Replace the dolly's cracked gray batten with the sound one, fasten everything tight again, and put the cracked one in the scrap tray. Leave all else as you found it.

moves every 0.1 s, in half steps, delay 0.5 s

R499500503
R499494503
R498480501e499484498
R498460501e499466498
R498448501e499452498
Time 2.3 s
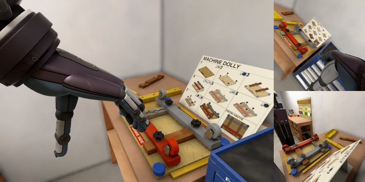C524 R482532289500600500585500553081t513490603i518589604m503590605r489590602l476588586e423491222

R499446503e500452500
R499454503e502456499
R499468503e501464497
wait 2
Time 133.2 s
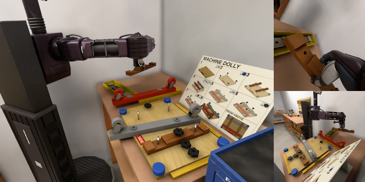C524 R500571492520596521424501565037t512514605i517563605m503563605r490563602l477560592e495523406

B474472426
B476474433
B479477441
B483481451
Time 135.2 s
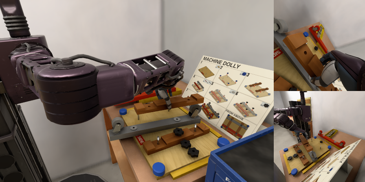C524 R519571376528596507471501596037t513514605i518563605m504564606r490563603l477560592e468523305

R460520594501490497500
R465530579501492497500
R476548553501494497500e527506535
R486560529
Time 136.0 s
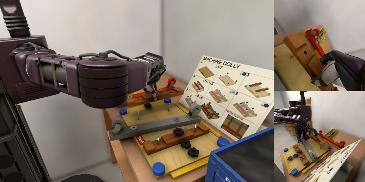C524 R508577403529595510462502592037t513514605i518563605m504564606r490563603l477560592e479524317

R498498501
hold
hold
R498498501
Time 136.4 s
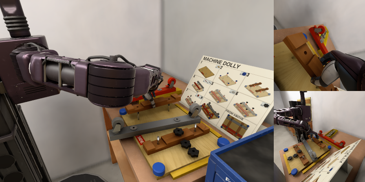C524 R507587405530595511461502592037t513514605i518563605m504564606r490563603l477560592e481527321

hold
hold
R501500502500498500500
R501504504498494501500
R501506504
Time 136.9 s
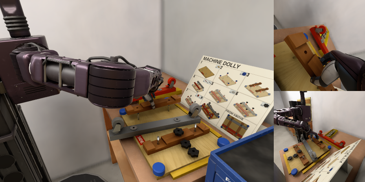C524 R507587405529595511460502592037t514514604i518564605m504563605r489563602l477560592e482527321

R499508503
R497508499
R497508499499500498500
R498508501t499523494
R498508501
hold
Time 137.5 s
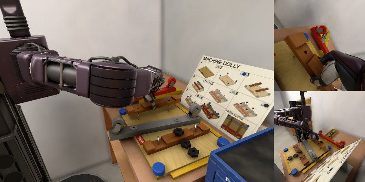C524 R507588405529595511458502591037t514514604i518564605m504563605r489563602l477560592e482527322

hold
hold
R498504501
R498508501
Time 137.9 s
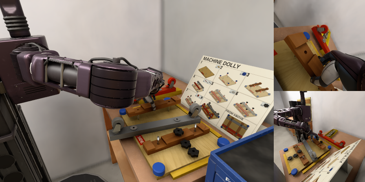C524 R507590405529595511458502591037t514514604i518564605m504563605r489563602l477560592e482528322

R498514501
R496516501
R496518501
R496524501
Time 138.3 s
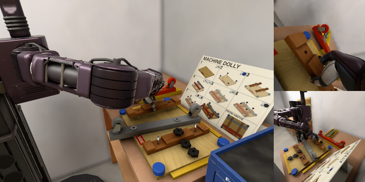C524 R507591405529595511458502591037t514514604i517564605m504563605r489563602l477560592e482528322

R501522502
R500518500
R500516500
R500516500
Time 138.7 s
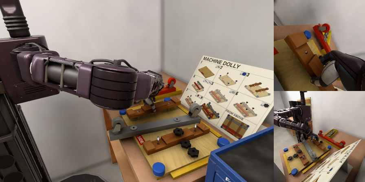C524 R507593405530595511458502591037t513514604i517563605m504563605r489562602l477560592e482529323

R498514501
R498512501
hold
R498502501
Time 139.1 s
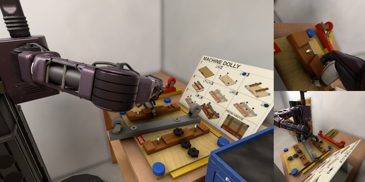C524 R507597405529595511458502591037t513514604i517563605m504563605r489563602l477560592e483531323

hold
hold
Rt499512498i500494499m500497499r500498500
R498498501t501500500i501500500m500499500r500499500
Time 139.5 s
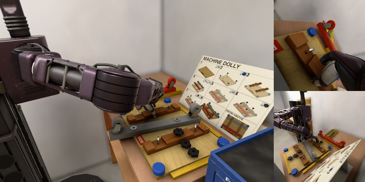C524 R507600405529595511458502591037t513514604i517564605m504563605r489562602l477560592e483532324

R498496501t500498500i500502500m500502500r500502500l500502500
R498492501t500496500i500504500m500504500r500504500l500505500
R499480498t499490500i500510500m500511500r500510500l500513500
R499470496t499489500i500512500m500511500r500513500l500516499
R500464485499502507500t499493500i500507500
R502466473495502515500
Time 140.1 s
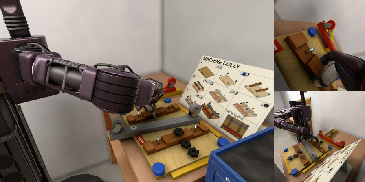C524 R507600405529595511458502591039t514513604i517564605m504564605r489563602l477560592e483532324

R507474458492504523500
R511484446490504530500t500501500
R510492438488506535500e494492490
R511496435488506535500
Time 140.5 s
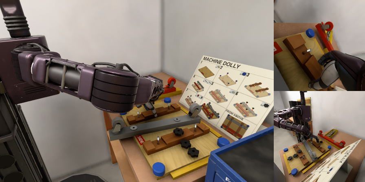C524 R507597405529595511458502591057t513504605i518574605m504574606r489573603l477573592e482531323

R510498438489504532500
R508500445490504528500
R507500458492504523500
R503500471495502515500
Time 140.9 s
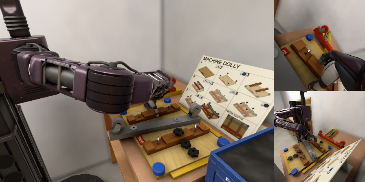C524 R508592396514599506460500592062t512502604i517576605m504576605r489577602l477578591e481529320

R500500485497502508500
hold
R498498501
R499498503
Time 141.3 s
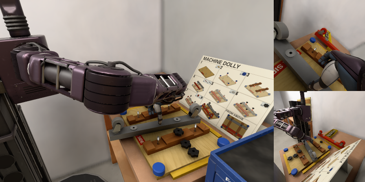C524 R510592384494600499463498593062t512502604i517576605m504576605r489577602l477578591e480529319

hold
hold
hold
R498516501500498500500
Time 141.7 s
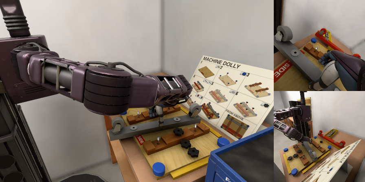C524 R510592381488599497464498593062t512502604i517576605m504576605r489577602l477578591e480529319

R499534503
R499546503
R498542501
R498526501
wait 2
